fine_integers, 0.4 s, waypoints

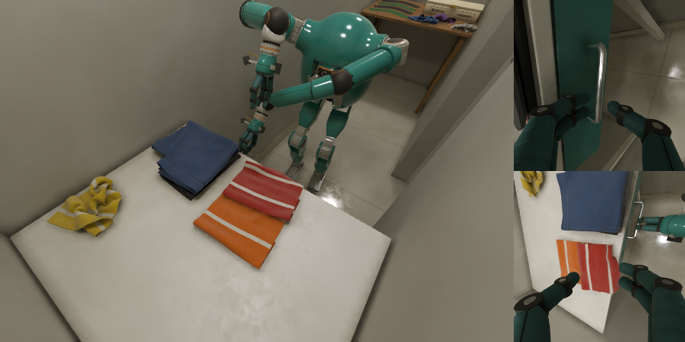R 690 -82 1049, 44 2 -90, -90 -7 -44, 56, tips 0 -37 145, 12 36 147, -12 35 147. L 643 -168 747, 71 -7 -71, -70 7 -71, 24, tips 0 20 144, 12 -21 146, -12 -21 146. Base. Camera 1276 247 1490, -57 -31 -76, -51 86 2
69037,-8199,104921,-20384,18989,-4543,5569,0,-3709,14536,1152,3593,14651,-1151,3546,14674,64322,-16764,74698,-16864,18502,-7679,2385,0,2017,14416,1151,-2081,14581,-1152,-2074,14583,0,0,0

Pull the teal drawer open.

69026,-8189,104932,-20383,18985,-4542,5598,0,-3735,14539,1151,3620,14651,-1152,3554,14671,67049,-16982,71632,-16862,18498,-7705,2780,0,2274,14587,1151,-2187,14669,-1151,-2230,14671,4,0,0
